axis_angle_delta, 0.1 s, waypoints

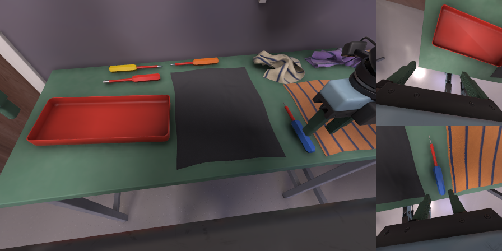R 375 -318 74, -1 0 -100, 0 -100 0, 44. L 415 311 174, 0 0 -100, 0 -100 0, 110. Base. Head -7 56. Camera 214 -9 379, 55 -7 -83, -12 -99 0

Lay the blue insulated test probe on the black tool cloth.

right position: -0.5 -0.5 -1.9; rotation: 0.04 -0.98 -0.20 0.5
base: 0.0 0.1 0.0
head: 0.4 -0.2
